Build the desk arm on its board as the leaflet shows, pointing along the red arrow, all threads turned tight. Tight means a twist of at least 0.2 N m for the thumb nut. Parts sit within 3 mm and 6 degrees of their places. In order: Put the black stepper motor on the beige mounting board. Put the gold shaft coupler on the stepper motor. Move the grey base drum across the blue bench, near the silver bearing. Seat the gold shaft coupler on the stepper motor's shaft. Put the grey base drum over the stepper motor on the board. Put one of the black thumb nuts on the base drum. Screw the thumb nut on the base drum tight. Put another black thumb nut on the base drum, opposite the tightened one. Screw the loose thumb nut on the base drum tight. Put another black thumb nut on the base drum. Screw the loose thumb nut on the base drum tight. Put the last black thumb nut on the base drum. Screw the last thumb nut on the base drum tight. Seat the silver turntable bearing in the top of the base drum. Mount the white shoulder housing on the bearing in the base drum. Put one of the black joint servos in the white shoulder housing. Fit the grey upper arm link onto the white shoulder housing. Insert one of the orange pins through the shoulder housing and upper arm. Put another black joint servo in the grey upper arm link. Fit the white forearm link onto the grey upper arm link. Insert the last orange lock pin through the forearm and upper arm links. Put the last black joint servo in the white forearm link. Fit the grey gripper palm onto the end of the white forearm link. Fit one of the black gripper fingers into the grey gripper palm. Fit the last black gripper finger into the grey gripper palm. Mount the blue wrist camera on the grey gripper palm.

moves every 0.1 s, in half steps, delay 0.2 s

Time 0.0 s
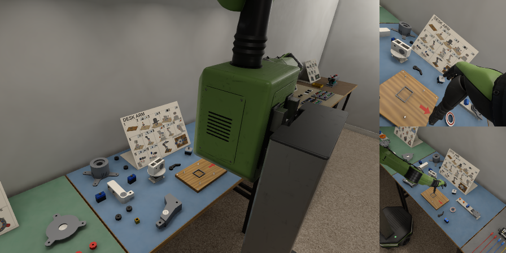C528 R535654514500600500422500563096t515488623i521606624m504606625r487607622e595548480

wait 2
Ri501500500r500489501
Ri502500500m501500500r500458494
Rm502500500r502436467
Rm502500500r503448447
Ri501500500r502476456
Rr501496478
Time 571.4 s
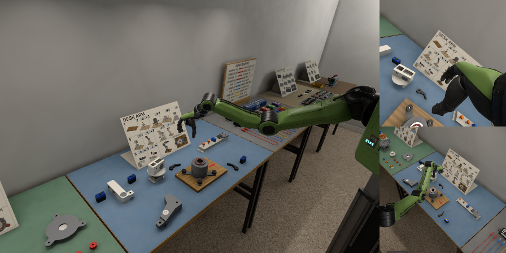C528 R500643509501600500423501563068t515505625i524588626m506589625r490540566e591611480

R500500500
B504500501
B516500505
B532500512
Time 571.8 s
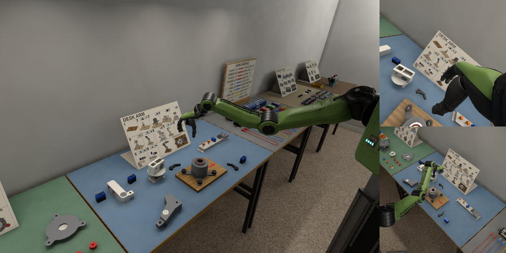C528 R500643509501600501422500563068t515505625i524588626m506588625r490541566e591611481

B546501524
R486508493 B554502530
B555503529
B547503524
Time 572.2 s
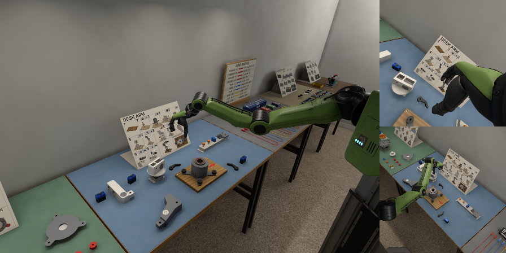C528 R486643505500600501422500562068t515505625i524588626m506589625r490541566e579611479

B533502518
R510494507 B516502510
R510494505
hold
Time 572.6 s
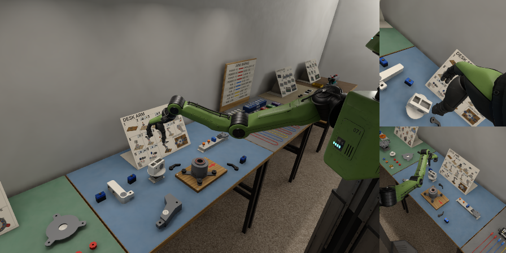C528 R463644493501600501418501558068t515505625i524588626m506589625r490541566e557611471

hold
hold
hold
hold
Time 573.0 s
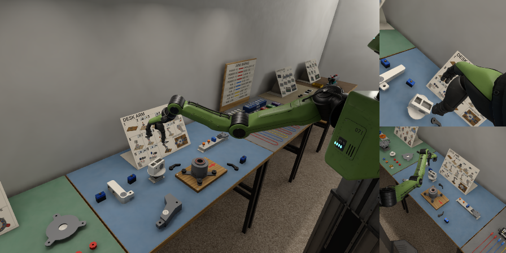C528 R463643492501600501418500557068t515505625i524588626m506589625r490541566e555611470

hold
hold
hold
hold
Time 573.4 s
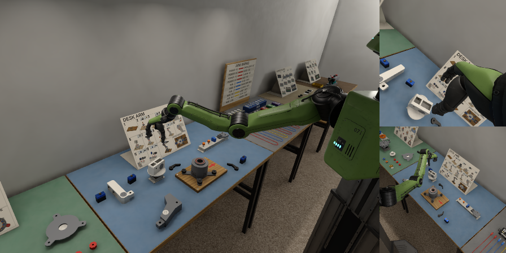C528 R463643492501600501418500558068t515505625i524588626m506589625r490541566e555611470

R500504500 B500500500
R500514500e500514500
R502530500e500532500
R500546500e500544500
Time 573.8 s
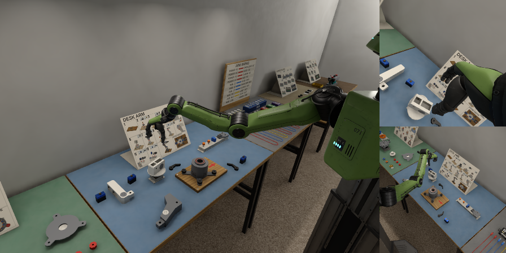C528 R463644492501600501418500558068t515505625i524588626m506589625r490541566e555611470

R498556500e502548500
R500554500e502546500
R502544498e500544500
R502538500e500542500
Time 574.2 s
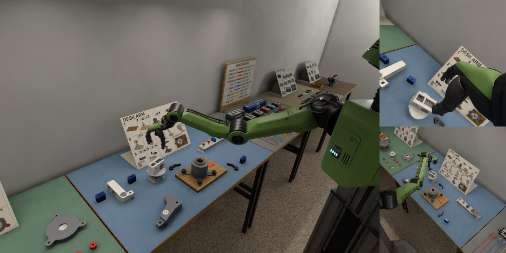C528 R463654492501600501418500558068t515505625i524588626m506589625r490541566e555618470

R500540500e500542500
R500540500e500542500
R500534500e498540500
R500520500e498530500
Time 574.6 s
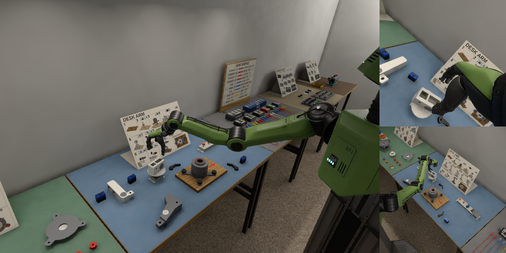C528 R463662492501600501418500558068t515505625i524588626m506589625r490540566e555627470

hold
hold
hold
hold
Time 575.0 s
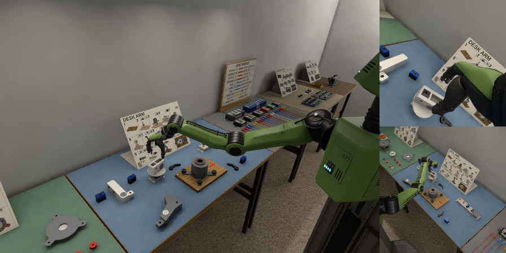C528 R463666492501600501418500558068t515505625i524588626m506589625r490541566e555633470

R500506498t500498499m500499500
R500528496t500502499i500496499m500495500
R500554496t500503499
R502570496t500502500i500501500m500499500
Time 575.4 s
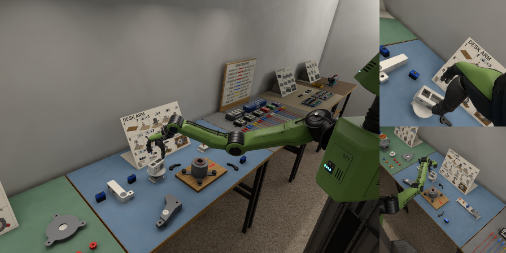C528 R463667492501600501418500558069t515504625i524588626m506588625r490541566e555633470

R502568498498500502500t500508501i500498501m500497500
R500556498t500503500i500499500m500499500
R500540500500498502500m500499500
R500522500500498500500
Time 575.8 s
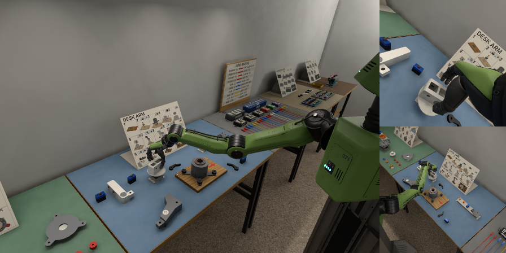C528 R463678492501600500418500557063t515508624i524586626m506585625r490541566e557637469

hold
hold
hold
hold
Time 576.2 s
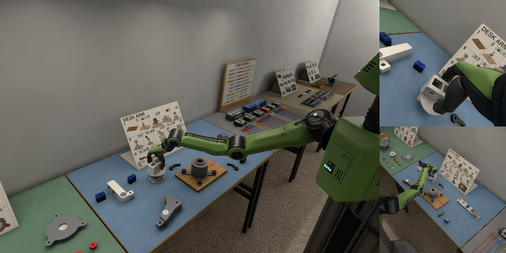C528 R463684492500600500418500557059t515510624i523584625m506584625r490541566e557638469

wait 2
Rt500505500i500495500m500495500
hold
Rt500505500i500495500m500495500
Rt500504500i500495500m500495500
Rt500504500i500495500m500495500
Ri500495500m500495500
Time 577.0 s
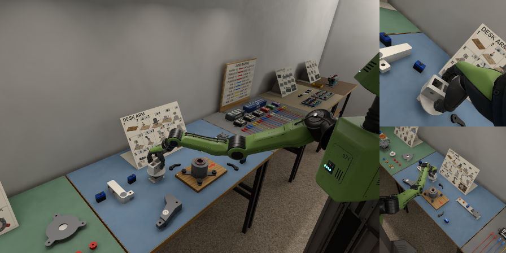C528 R463684492500600500418500557051t515514624i523580625m506579625r490541566e557638469

Rt500504500i500496500m500495500
Ri500496500m500495500
Rt500504500i500496500m500495500
Rt499500500i500496500m500501500
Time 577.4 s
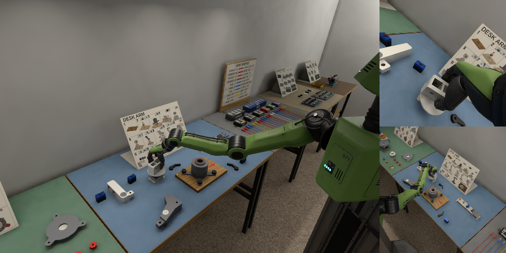C528 R463684492500600500418500557040t515518624i523574625m506573625r490541566e557638469

Rt500499500i500499500m500501500
Rt501512498i500496499m500494498r500500499
Rt502526494i499490498m500487496r500500497
Rt503534489i498484495m499483493
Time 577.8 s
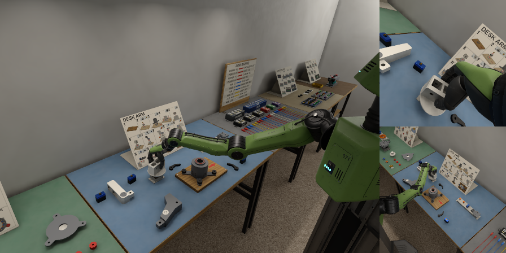C528 R463684492500600500418500557038t515518624i524571625m506572625r490541566e557638469

Rm499483494r500500497
Rt503532489i498482495m499482493r500500497
hold
Rr500500497
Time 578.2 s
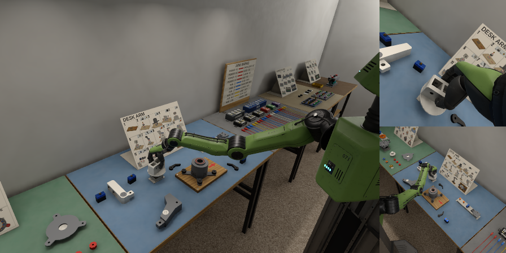C528 R463684492500600500418500557033t515522624i523570625m506570625r490541563e557638469

Rr500500497
R500492498
R500480498t502533489r500501497
R500468500500502500500
